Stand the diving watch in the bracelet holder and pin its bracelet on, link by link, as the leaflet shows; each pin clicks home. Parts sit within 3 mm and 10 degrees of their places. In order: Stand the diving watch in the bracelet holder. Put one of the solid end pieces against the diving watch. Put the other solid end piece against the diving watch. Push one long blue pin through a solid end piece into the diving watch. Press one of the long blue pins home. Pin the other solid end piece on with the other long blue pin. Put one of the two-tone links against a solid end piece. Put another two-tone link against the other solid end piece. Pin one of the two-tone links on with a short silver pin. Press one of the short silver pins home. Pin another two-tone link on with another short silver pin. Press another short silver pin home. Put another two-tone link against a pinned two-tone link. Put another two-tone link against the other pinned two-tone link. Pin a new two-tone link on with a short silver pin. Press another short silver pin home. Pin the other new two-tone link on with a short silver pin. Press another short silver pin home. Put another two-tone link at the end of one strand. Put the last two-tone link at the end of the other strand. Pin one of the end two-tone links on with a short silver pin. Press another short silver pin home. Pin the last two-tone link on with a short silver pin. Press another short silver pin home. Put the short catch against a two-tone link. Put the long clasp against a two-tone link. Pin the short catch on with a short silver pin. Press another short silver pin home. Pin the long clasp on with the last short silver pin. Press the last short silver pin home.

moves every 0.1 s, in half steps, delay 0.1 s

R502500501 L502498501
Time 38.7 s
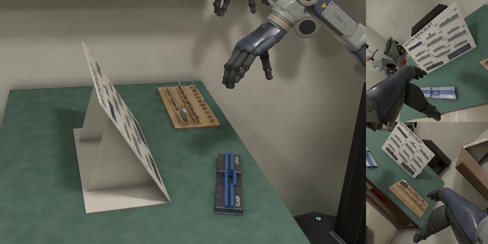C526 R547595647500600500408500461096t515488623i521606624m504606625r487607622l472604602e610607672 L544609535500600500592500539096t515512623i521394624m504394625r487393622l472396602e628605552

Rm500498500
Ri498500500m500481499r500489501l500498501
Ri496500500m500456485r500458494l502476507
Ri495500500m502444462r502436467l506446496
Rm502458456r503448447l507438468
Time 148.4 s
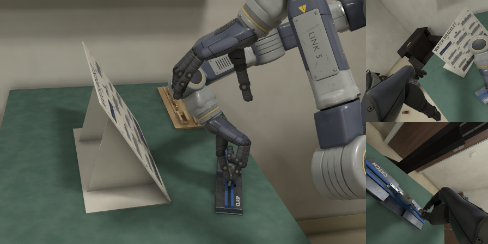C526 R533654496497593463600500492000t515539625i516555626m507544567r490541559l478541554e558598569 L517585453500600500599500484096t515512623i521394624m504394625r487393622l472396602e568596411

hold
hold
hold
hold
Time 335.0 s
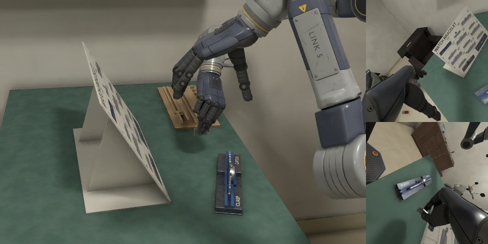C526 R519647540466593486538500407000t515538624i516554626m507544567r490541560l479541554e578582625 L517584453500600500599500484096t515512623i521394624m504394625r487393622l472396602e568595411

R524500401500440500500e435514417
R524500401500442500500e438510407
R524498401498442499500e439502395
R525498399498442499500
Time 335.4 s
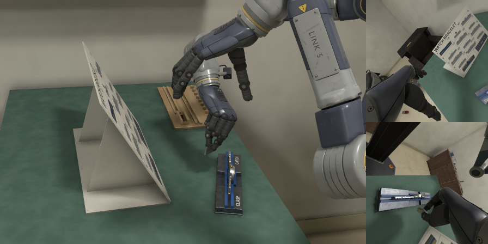C526 R525647517475593472575500433000t515538624i516554626m507544567r490541560l479541554e564585608 L517585453500600500599500484096t515512623i521394624m504394625r487393622l472396602e568595411

R525498399499442502500
R524500401499442502500
R522504411500446500500e480494358
R521512423502454501500e494490366
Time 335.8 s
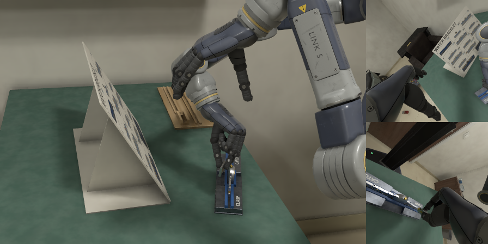C526 R530647493492593463597499476000t515538624i516554626m507544567r490541560l479541554e554584573 L517584453500600500599500484096t515512623i521394624m504394625r487393622l472396602e568595411

R514524448501470502500
R509536473499484502500
R504536493
R502526501
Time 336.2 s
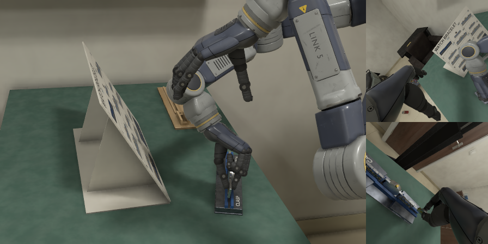C526 R533653485497593463600500492000t515538624i516554626m507544567r490541560l479541554e555585559 L517585453500600500599500484096t515512623i521394624m504394625r487393622l472396602e568595411

R501512502
hold
hold
hold
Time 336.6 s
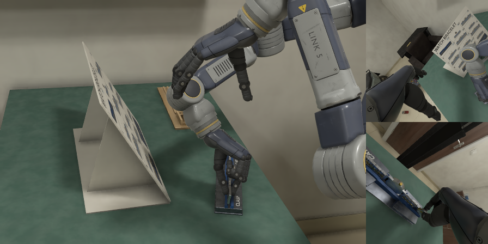C526 R532656485497593463600500492000t515538624i516554626m507544567r490541560l479541554e555587557 L517584453500600500599500484096t515512623i521394624m504394625r487393622l472396602e568595411

hold
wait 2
R503498505
hold
hold
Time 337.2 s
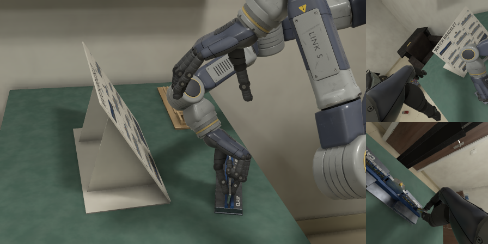C526 R532656485497593463600500491000t515538624i516554626m507544567r490541560l479541554e555587558 L517585453500600500599500484096t515512623i521394624m504394625r487393622l472396602e568595411

hold
R504500501501500496500
R503500503500500494500
R503502505500500492500
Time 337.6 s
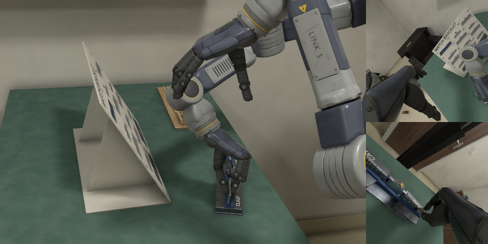C526 R532656485498593463600498491000t515538624i516554626m507544567r490541560l479541554e556588557 L517584453500600500599500484096t515512623i521394624m504394625r487393622l472396602e568595411

R501504504501500490500
R503504505501500490500t501506499
R503502505501500490500
R503508505i501494498
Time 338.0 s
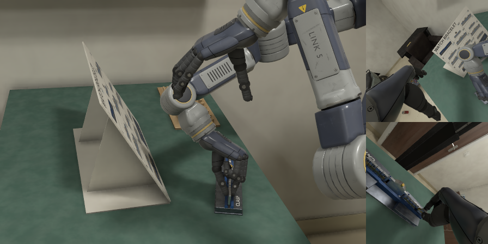C526 R532657486506593463599490491000t515538625i516553626m507544567r490541560l479541554e558589549 L517585453500600500599500484096t515512623i521394624m504394625r487393622l472396602e568595411

R503514503501502498500
R505512505
R506508510
R505502514
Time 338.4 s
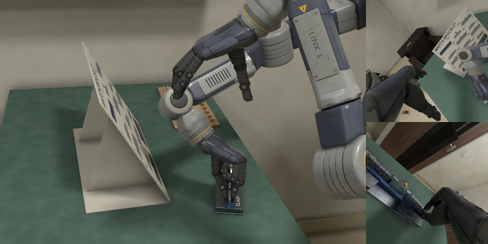C526 R533660487507593463599489490000t514538625i516554626m507544567r490541560l479541554e559590547 L517584453500600500599500484096t515512623i521394624m504394625r487393622l472396602e568595411

R505500514
hold
Rt501504499i501495499
Rt500501500i500498500
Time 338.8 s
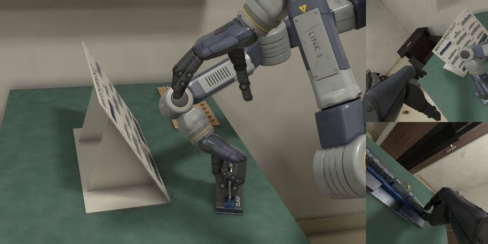C526 R533660488507593464599489490000t514538625i516554626m507544567r490541560l479541554e558591550 L517584453500600500599500484096t515512623i521394624m504394625r487393622l472396602e568595411

Rt500499500i500501500
Rt500498500i500502500
Rt500497500i499504500
Rt500496499i499507500
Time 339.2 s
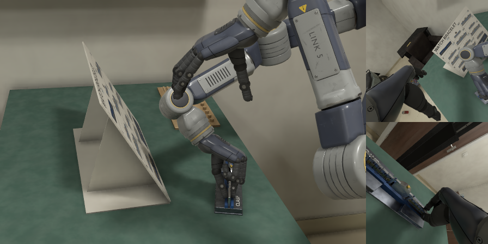C526 R533660488507593464599489490000t514536625i516554626m507544567r490541560l479541554e558591550 L517585453500600500599500484096t515512623i521394624m504394625r487393622l472396602e568595411

Rt501493499i499513499m500500503r500500502l500500502
Rt501495499m500500505r500501503l500500503
Rt501498500i500506498m500500506r500500504
Ri499501499m500500502r500500502
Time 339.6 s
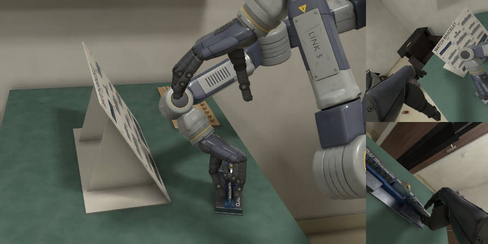C526 R533660488507593464599489490009t515530624i516564625m507544570r490542562l478541556e558591550 L517585453500600500599500484096t515512623i521394624m504394625r487393622l472396602e568595411

Rm500500502r500500502l500500502
Rt500501500i500498500m500500502r500500502
hold
Rl500499501
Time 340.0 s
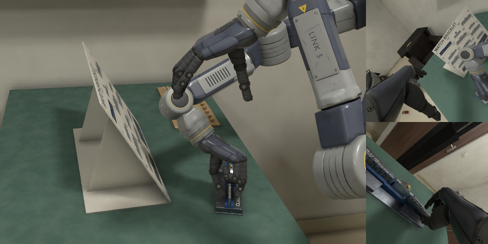C526 R533660488507593464599489490007t515531624i516562625m507543574r490541565l478540559e558591550 L517584453500600500599500484096t515512623i521394624m504394625r487393622l472396602e568595411

Rr500499501
R503496503
R503488503l501499501
R503478503
R503462503
R504452501
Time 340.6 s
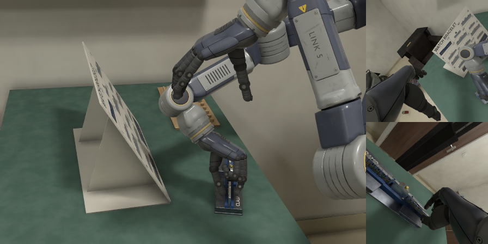C526 R533658488507593464599489490007t515531624i516562625m507543574r490540566l478539560e557590552 L517585453500600500599500484096t515512623i521394624m504394625r487393622l472396602e568595411

R504458501e489476511
R504470501
R503484503
R503494503
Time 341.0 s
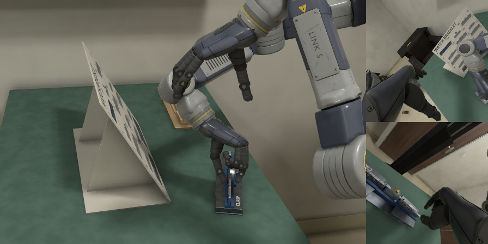C526 R533650488507593464599489490007t515531624i516562625m507543574r490540566l479539560e555585556 L517585453500600500599500484096t515512623i521394624m504394625r487393622l472396602e568595411

hold
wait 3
R506500502
hold
hold
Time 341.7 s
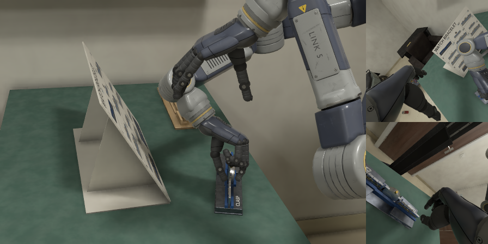C526 R533649488507593464599489490007t515531624i516562625m507543574r490540566l479539560e555585556 L517584453500600500599500484096t515512623i521394624m504394625r487393622l472396602e568595411

hold
Rt500499501i500502501
Rt500490502i499513503
Rt500475502i499528502
Rt500464499i500536498
Rt500467497i500530496
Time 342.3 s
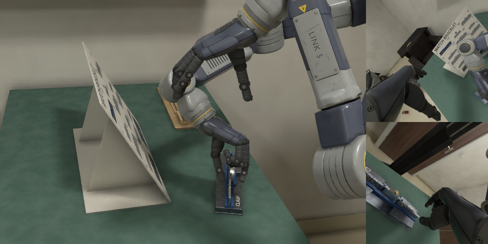C526 R533649488507593464599489490023t515521626i515576628m507544574r490540566l479539560e555585556 L517585453500600500599500484096t515512623i521394624m504394625r487393622l472396602e568595411

Rt500479496
hold
hold
hold
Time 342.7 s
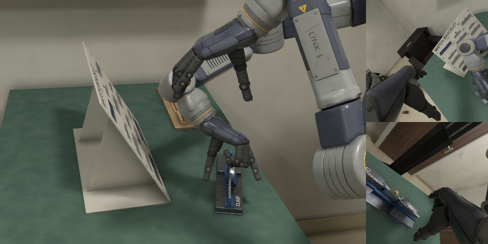C526 R533649488507593464599489490070t515489623i515605624m507544574r490540566l479539560e555585556 L517585453500600500599500484096t515512623i521394624m504394625r487393622l472396602e568595411

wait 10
R503498503t500502501i500498501
R501498513500504500500t500515502i500486502
R500498525502510501500t500517499i500484499
R498500547504518501500i500487497
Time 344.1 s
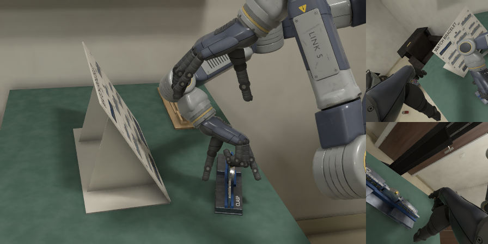C526 R533649489507593464599489489066t515491624i515601625m507544574r490540566l479539560e555585558 L517585453500600500599500484096t515512623i521394624m504394625r487393622l472396602e568595411

R498500570504528499500t500508493i500490487
R497500590504538499500t501510487i501488484e508508626
R494500602504542499500t501510486i501489487e521504632
R493500606504544499500t502511489i502490494e533504625
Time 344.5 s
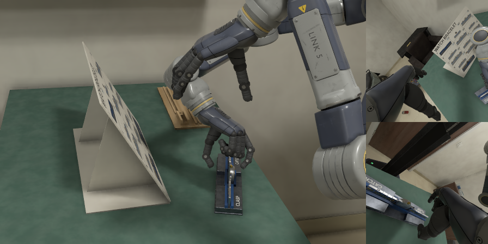C526 R531650503499594466595490469037t515509618i515581614m507544574r490540566l479539560e555587580 L517585453500600500599500484096t515512623i521394624m504394625r487393622l472396602e568595411

R495502604506546500500t501511494i501491498e542502615
R495502604507546498500t501512498i501488500e549500604
R493500606505544497500t501510499i502488500e554500593
R490500607505544497500i501495500e558498584
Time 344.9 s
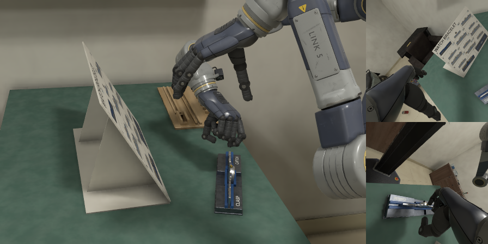C526 R529650526489596473578491438017t517523607i517568608m507544574r490540566l479539560e564587606 L517584453500600500599500484096t515512623i521394624m504394625r487393622l472396602e568595411

R491502605505546497500t500504500i500496500e560494576
R491502605505546495500t500505500i500498500e564494569
R493502606505544495500t499496499i500496499l500500499e561494558
R491500605505544495500t500499500i500499500l501500500e559494549
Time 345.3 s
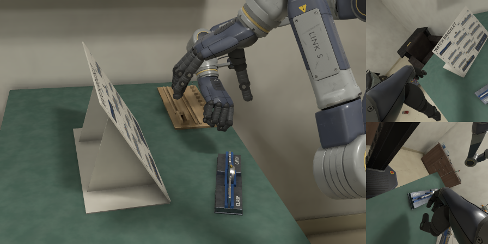C526 R526651549484597481552492415006t517531607i518561608m507543574r490540566l479539560e578586623 L517585453500600500599500484096t515512623i521394624m504394625r487393622l472396602e568596411

R491500605505546495500t500499499i500499499e559496543
R491502603503546495500t501503499i501498499m500500498r500500498l500500498e556492538
R491502603503544495500t500504500i500501500m499500500r500500501l499500500e553488533
R489502605503544495500t500501500i500499500r500500499l500500499e547492525
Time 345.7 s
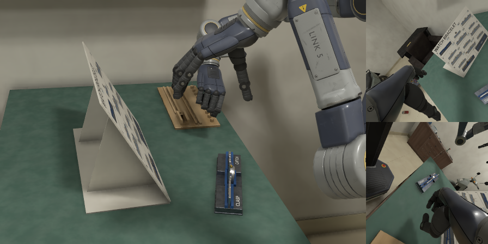C526 R524651572483598490520494402005t517531606i518559607m507543574r490540566l479539559e591585634 L517584453500600500599500484096t515512623i521394624m504394625r487393622l472396602e568596411

R489502605503544495500t500502501i499502501r500500501l500500501e544494520
R489500605502544494500t500501500i500499500l501500500e539494517
R489500605502546494500i500501500l500500501e536496514
R489500605502546494500e526492511
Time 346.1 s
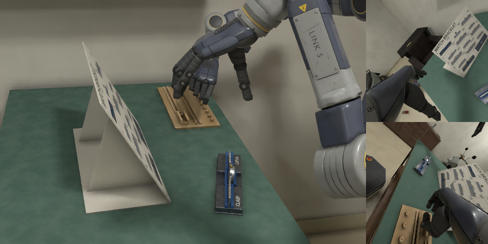C526 R521652596485599497486495401003t517533606i518560608m506543574r490540566l478539559e602583639 L517584453500600500599500484096t515512623i521394624m504394625r487393622l472396602e568595411

R489502605502544494500e521492508
R489502605502544494500e511496505
R489502603500546494500l501500500e510498503
R489500603500546494500e504498501
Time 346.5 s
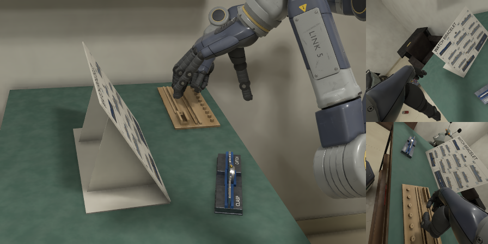C526 R518652619490599502454497411003t517534606i518560607m506543574r490540566l478539560e607582641 L517584453500600500599500484096t515512623i521394624m504394625r487393622l472396602e568595411

R489500605500544494500e494498498
R489502603499542496500e488498497
R489506594499540496500e479500494
R493516573499532496500
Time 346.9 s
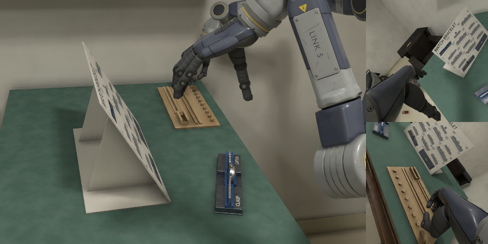C526 R516653645496600503424499435003t517534606i518560607m506544574r490540566l479539560e605582640 L517584453500600500599500484096t515512623i521394624m504394625r487393622l472396602e568595411

R497524549499522498500
R500526525500512500500
R500522508
R501512498
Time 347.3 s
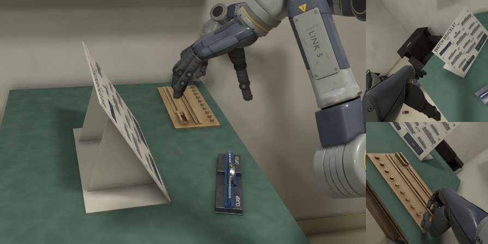C526 R515658654498600502415500447003t517534606i518560607m506544574r490540566l479539560e602585638 L517584453500600500599500484096t515512623i521394624m504394625r487393622l472396602e568595411

hold
R502498499
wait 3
R501498496
R499498496
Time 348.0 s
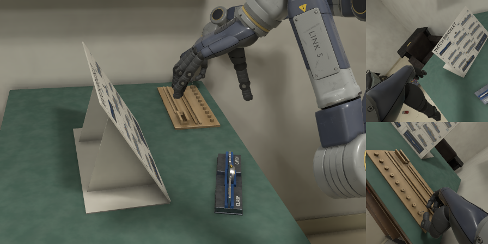C526 R515659654498600503416500446003t517534606i518560607m506544574r490540566l479539560e602586638 L517584453500600500599500484096t515512623i521394624m504394625r487393622l472396602e568595411

hold
hold
hold
R502506499
R502514499
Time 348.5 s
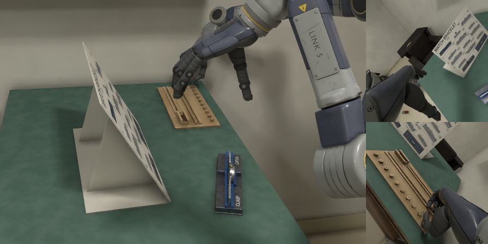C526 R514660654498600503416500446003t517534606i518560607m506544574r490540566l479539560e602586638 L517584453500600500599500484096t515512623i521394624m504394625r487393622l472396602e568595411

R502518499
R502516499
hold
hold
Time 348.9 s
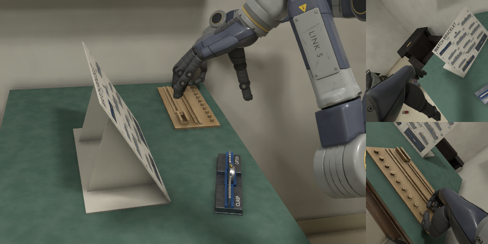C526 R514663654498600503416500446003t517534606i518560607m506544574r490540566l479539560e601588637 L517584453500600500599500484096t515512623i521394624m504394625r487393622l472396602e568595411

Rt500504500i500496500
hold
Rt500504500i500495500
Ri500495500
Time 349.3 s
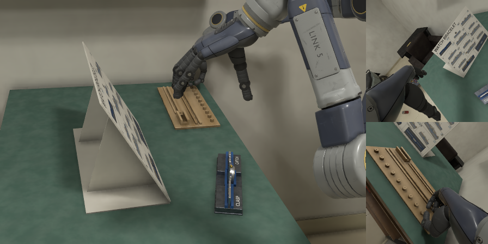C526 R514663654498600503416500446000t517537606i518557608m506543574r490540566l479539560e601588637 L517584453500600500599500484096t515512623i521394624m504394625r487393622l472396602e568595411

Ri501495500
Rt500502500i501495500
Rt500503500
Rt500501500i500499500
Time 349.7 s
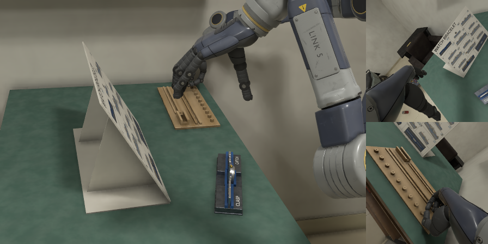C526 R514663654498600503416500446000t517538606i519552608m506543574r490540566l479539560e601588637 L517584453500600500599500484096t515512623i521394624m504394625r487393622l472396602e568595411

Rt500501499i500498498
Rt501503498i501496497m501500498r500500497l500500498
Rm501500497
Rr500500497l500500497
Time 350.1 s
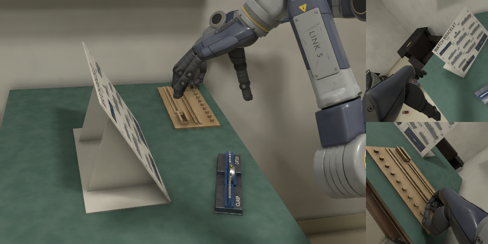C526 R514663654498600503416500446000t517539606i519552608m506543573r490540566l479539559e601588637 L517584453500600500599500484096t515512623i521394624m504394625r487393622l472396602e568595411

Ri500496498m500500497r500500497
Rm500500497l501501498
Rr500501498
hold
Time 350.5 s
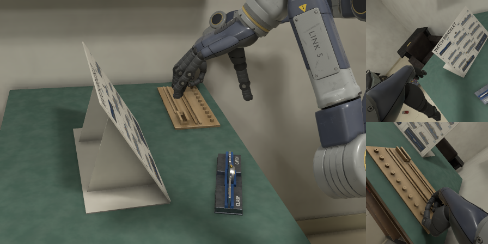C526 R514663654498600503416500446000t518539606i519551608m507543569r490540562l479539556e601588637 L517584453500600500599500484096t515512623i521394624m504394625r487393622l472396602e568595411

R501490498
R501480498
R502470501
R503464497e506476510
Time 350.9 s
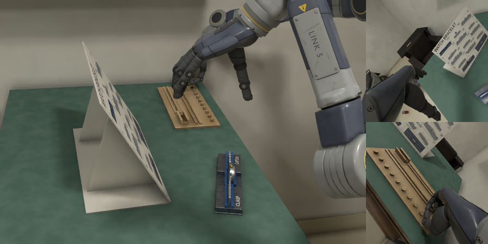C526 R514661654498600503416500446000t518539606i519551608m507543568r490541561l479540555e602586638 L517584453500600500599500484096t515512623i521394624m504394625r487393622l472396602e568595411

R505454483e517466515
R507448465500498500500
R513456437
R518470410500496500500e538470514
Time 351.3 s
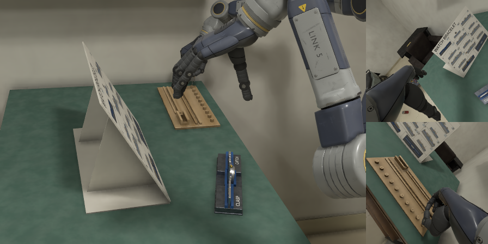C526 R515652650498600503416500446000t518539606i519551608m507543568r490541561l479540555e606580641 L517584453500600500599500484096t515512623i521394624m504394625r487393622l472396602e568595411

R518484393e530472510
R519494389500496500500e517476507
R520500387e509472505
R519500389500496500500e498472501
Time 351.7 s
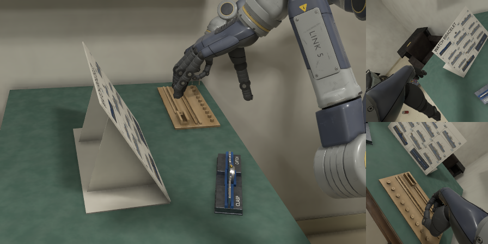C526 R519648626498600504417501444000t518539606i519551608m507543568r490541561l479540555e613572644 L517584453500600500599500484096t515512623i521394624m504394625r487393622l472396602e568595411

R519498389498496499500e484464500
R520498387498496501500e470462496
R520500387500496500500e457454489
R517496389500496500500e444444483
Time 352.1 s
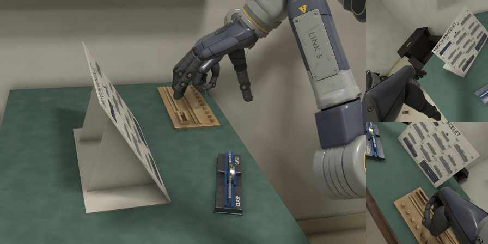C526 R523648601498600503419500441000t518539606i519551608m507543568r490541561l479540555e607563642 L517584453500600500599500484096t515512623i521394624m504394625r487393622l472396602e568595411

R519500389498496499500e429438471
R519498391e422438460
R521500390500496500500e431474463
R520498387e447518475
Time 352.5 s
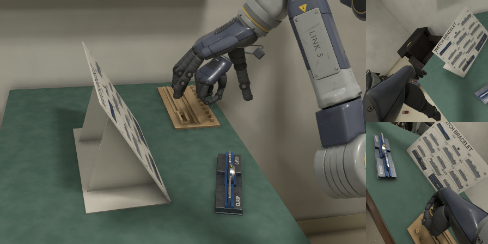C526 R526649580498600503420500439000t518539606i519551608m507543568r490541561l479540555e595552637 L517585453500600500599500484096t515512623i521394624m504394625r487393622l472396602e568595411

R520500387498498499500
R519500391498498501500
R518498393499498502500
R518498393500498500500e441552457
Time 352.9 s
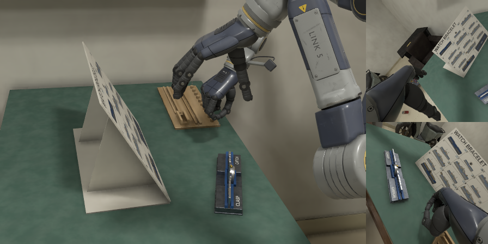C526 R530649556498600502422500437000t518539606i519551608m507543568r490541561l479540555e585562633 L517584453500600500599500484096t515512623i521394624m504394625r487393622l472396602e568595411

R517498403500496500500
R516500417
R511500443
R509498467
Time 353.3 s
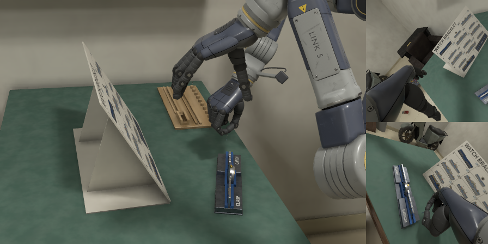C526 R533648535498600503424500435000t518539606i519551608m507543568r490541561l479540555e574572623 L517585453500600500599500484096t515512623i521394624m504394625r487393622l472396602e568595411

R506498487
R503500497t500504498l500500499
hold
hold
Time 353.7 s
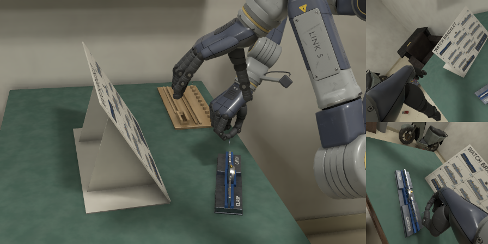C526 R534648530498600503423500436000t517539606i519551608m507543568r490541561l479540555e571574620 L517584453500600500599500484096t515512623i521394624m504394625r487393622l472396602e568595411

hold
hold
R503500503
R503500505
hold
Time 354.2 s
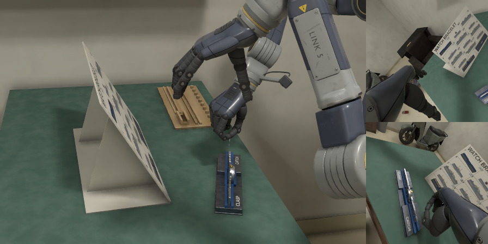C526 R534649530498600502424500436000t517539606i519551608m507543568r490541561l479540555e571574620 L517584453500600500599500484096t515512623i521394624m504394625r487393622l472396602e568595411

hold
hold
R504508499
R506518500498500501500
R506522500
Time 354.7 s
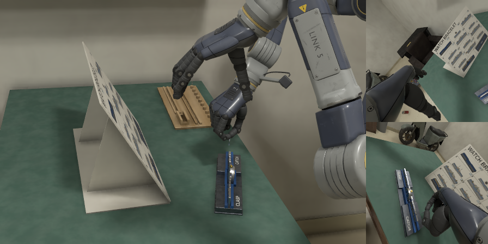C526 R534649530498600502424500436000t517539606i519551608m507543568r490541561l479540555e572575620 L517584453500600500599500484096t515512623i521394624m504394625r487393622l472396602e568595411

R506522500e502516501
R504520499498500499500e500510500
R502516501
R502510501
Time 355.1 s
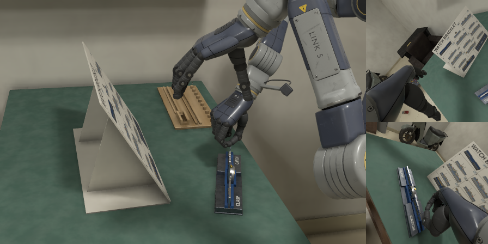C526 R535654530498600501424499435000t517539606i519551608m507543568r490541561l479540555e572579620 L517585453500600500599500484096t515512623i521394624m504394625r487393622l472396602e568595411

R502508501
hold
hold
hold
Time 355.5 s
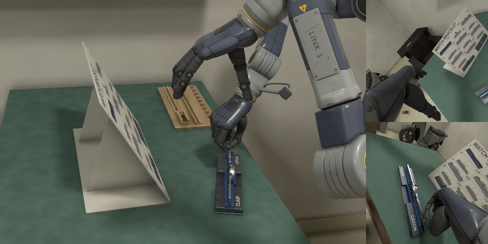C526 R535656530498600501424499436000t517539606i519551608m507543568r490541561l479540555e573581620 L517584453500600500599500484096t515512623i521394624m504394625r487393622l472396602e568595411

R503508503
R503516503
R503518503
R503522503
